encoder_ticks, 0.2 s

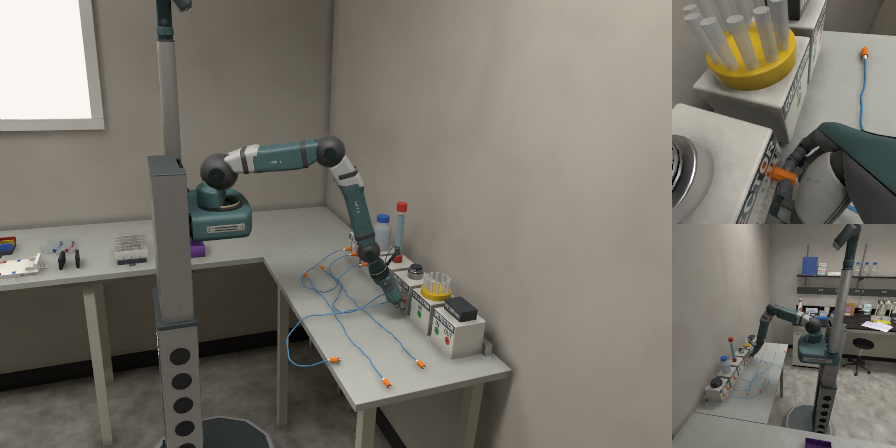R joints 18 71 91 -11 93, 641 -155 42, 57 45 -69, 0 -84 -55, 0, tips 15 38 103, 18 60 108, 7 45 63. Torso joints 859. Camera -188 -1581 897, 35 87 -34, 93 -36 4
2252,2858,3087,1922,3101,0,15,38,103,18,60,108,7,45,63,859

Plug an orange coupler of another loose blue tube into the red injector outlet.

2251,2863,3079,1918,3097,0,21,59,90,23,35,90,7,45,62,860
